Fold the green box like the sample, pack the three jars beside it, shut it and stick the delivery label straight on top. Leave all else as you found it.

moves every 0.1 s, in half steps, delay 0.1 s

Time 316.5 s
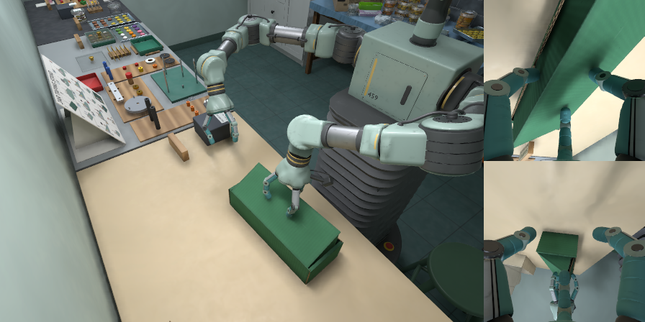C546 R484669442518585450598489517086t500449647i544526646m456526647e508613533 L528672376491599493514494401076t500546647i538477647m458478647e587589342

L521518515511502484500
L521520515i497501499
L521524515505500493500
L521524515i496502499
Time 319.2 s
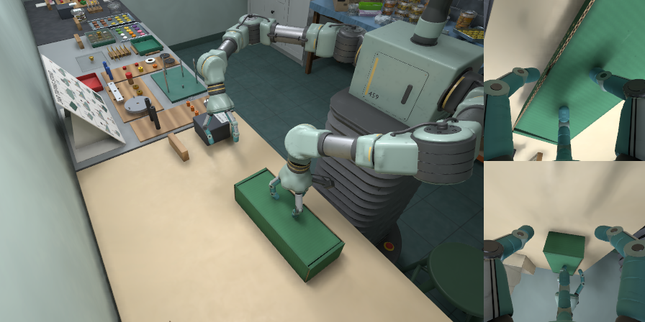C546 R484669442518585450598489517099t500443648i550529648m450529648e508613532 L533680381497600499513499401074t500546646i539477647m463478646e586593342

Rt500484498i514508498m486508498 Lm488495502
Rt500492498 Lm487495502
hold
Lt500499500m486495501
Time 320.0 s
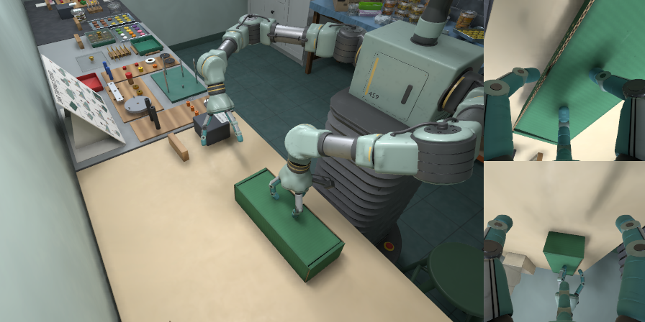C546 R484669443518585450598490517140t500422647i568539647m432539647e509612534 L533680381498600499513499401071t500544644i536479644m463477644e586594342

R511484571502496528500t500509500i491495500m509495499 L504442501t500487490i490506491m511507491
R515482579503496531500t500506500i490494500m509495500 L507430497500504500500t500491494i490506496m510506496
R515482579504496532500t500505500i490494500m509494500 L512442486502514501500
R514486578504496532500t500505500i491495500m510494500 L517460473503526502500t500497499
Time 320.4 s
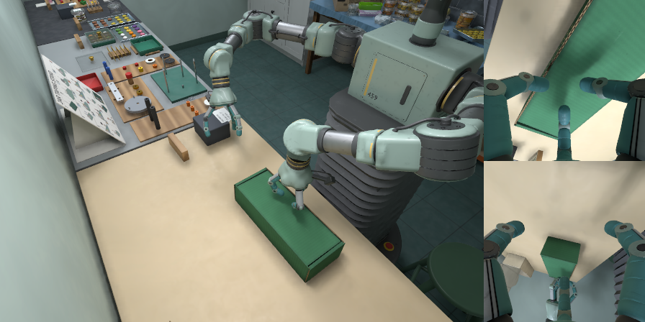C546 R485667453505587452598504519112t500435647i555532647m445532647e516611546 L534673380500600499512499401038t500528633i523487633m477486633e588588341

R513488575505496531500t500506500i490495500m510494500 L519476462503536502500t500496500m502501500
R515488576505494531500t500507500i490494500m510494500 L522486454503544502500t500505502i498501499m502501499
R516488578505494531500t500508500i490494500m510494500 L523490453503548502500t500494496i489507493m511507493
R515488579505494531500t500508500i490494500m510494500 L525490454503548502500t500498499i499501500m501501500
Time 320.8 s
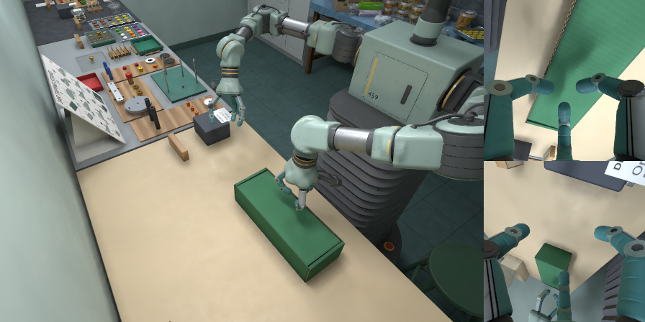C546 R486666466491588454595521522089t500442647i543525647m456525647e526611557 L537669375499600501493501400032t500528633i519489632m481489632e594586336

R517490580505496531500t500509500i490494500m510494500 L524490456502548504500t500492497i495503498m505503498
R518492579507496532500t500508500i489494500m511494500 L524490456502548504500t500500502i506496504m494496504
R518494579507496532500t500511500i489494500m511494500 L522492454502548504500
R519494577507496532500t500512500i489494500m511494500e582506550 L522492454504548505500i505497502
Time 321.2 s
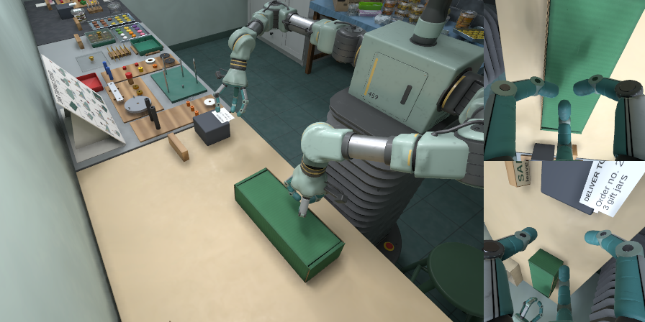C546 R488665479477587456590536525064t500453647i531518647m468518647e538611567 L540668368497600503466502406024t500522632i516491631m483490631e600586332

R518494579507496532500t500512500i495497500m505497500e586508548 L521492456503548507500m498499501
R519496577508496530500t500512500i495497500m505497500e589510548 L520490458503550507500
R518496579508496530500t500512500e593508545 L520490458501550506500
R518496579508496530500t500505498i491495497m509495497e594506539 L519490459501550506500
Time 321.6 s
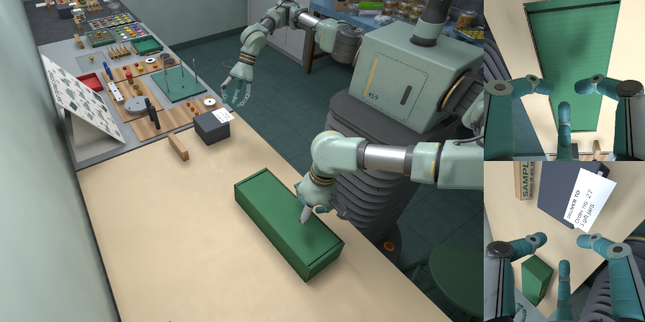C546 R490664490465584459583548528044t500466647i524514647m476514647e549612573 L542667361496600506446503416030t500524633i520489632m480488633e605586328

R518498579508496530500t500501500i499499500m502499500e596508533 L520490461501548506500
R519500577510496531500t500504499i496497498m505497498e597508529 L519490462501548506500
R519504574508496530500t500512497i489494495m511494495e598504527 L519490462500548507500
R516508568508496527500t500503501i502501501m498501501e590504522 L519492462500548507500
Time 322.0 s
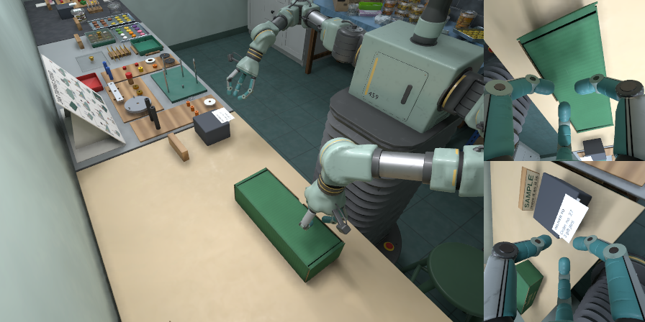C546 R492664502452579461573560532032t500472646i519511646m481511646e565613579 L545665355495600508425501434030t500524633i520489632m480489633e611585325

R510516556506498526500t500499501i505503502e572514512 L521492463501548508500
R501522540504498522500 L521488463501548508500
R496532519500500517500 L520488465501548508500
R491544506499500512500m498501500 L519494469500544507500
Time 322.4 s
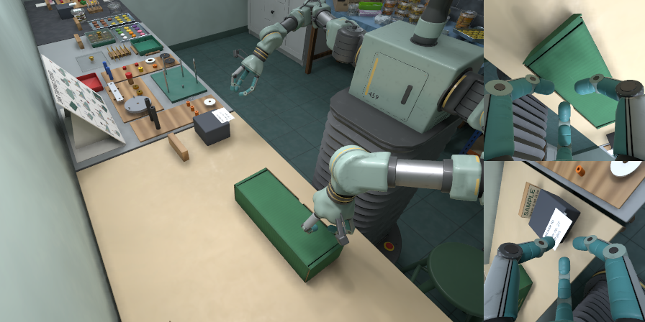C546 R493667513441571463562570536032t500476646i520512646m480512647e579616582 L548664349493599510409497459030t500524633i520489632m480489633e618585321

R488546496496500509500 L514496480499530504500
R487544494497500508500 L510496490
R492530494497500505500
L504496501500502500500
